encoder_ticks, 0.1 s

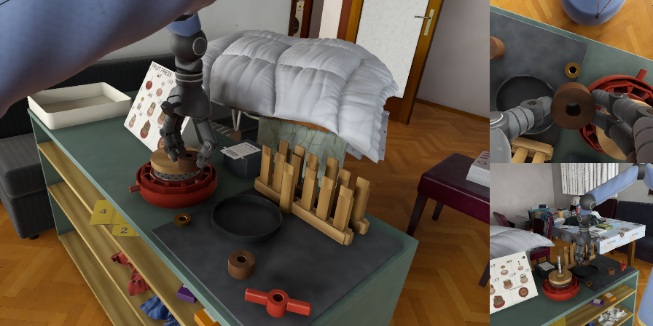R joints 119 15 -113 114 -65 20 81, 635 52 193, -1 0 -100, -29 96 0, 48, tips 0 -35 176, 15 35 178, -15 36 178. Torso joints 603. Base. Camera 229 -636 600, 57 68 -47, 78 -62 6
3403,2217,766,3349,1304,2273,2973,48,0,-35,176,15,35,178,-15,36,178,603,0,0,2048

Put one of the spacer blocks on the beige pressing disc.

3422,2175,789,3292,1290,2319,2967,33,0,-18,171,15,20,174,-15,21,175,602,0,0,2048
